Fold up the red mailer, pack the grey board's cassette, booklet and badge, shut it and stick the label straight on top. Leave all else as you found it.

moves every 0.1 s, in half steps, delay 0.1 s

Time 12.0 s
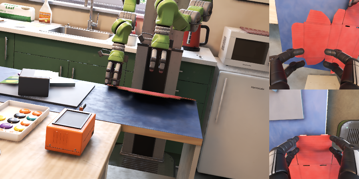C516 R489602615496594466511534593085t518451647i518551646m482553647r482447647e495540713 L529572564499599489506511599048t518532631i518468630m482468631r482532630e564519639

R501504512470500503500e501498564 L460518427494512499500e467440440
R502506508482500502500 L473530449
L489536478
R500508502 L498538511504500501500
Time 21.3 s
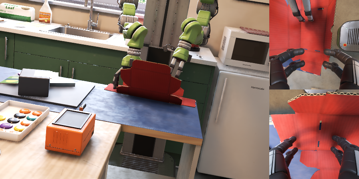C516 R507603605498599483599500488099t518443647i518557647m482557647r482442647e497543691 L557588611472593476513528595047t518531631i518468630m482468631r482531630e593543699

Rt500498499 L541504474518506531500
L541504474518506531500
L541506474517508529500
Ri500504500 L541506474517508529500
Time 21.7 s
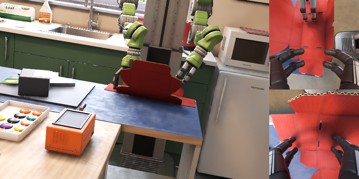C516 R507604605499599483599499488100t518442646i518558646m482557647r482442647e497543691 L565589606450586490513519597047t518532631i518468630m482468631r482531630e593542688

L541506474517508529500
L541506474517508529500
Rt500499501 L539504474515506527500
Ri500504501 L525502484508504517500
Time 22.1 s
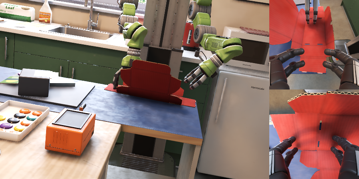C516 R508604605499599483599499488100t519442646i518558646m482557647r482442647e497543691 L573589601432573504516510598047t518532631i518468630m482468631r482531630e598539673

hold
hold
hold
Rt500500501
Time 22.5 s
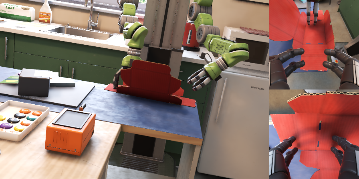C516 R508604605498599483599500488100t519442647i518557646m482557647r482442647e497543691 L574589600430572505516509598047t518532631i518468630m482468631r482531630e599538671

hold
Rt500501500i500505501 L499500496
hold
hold
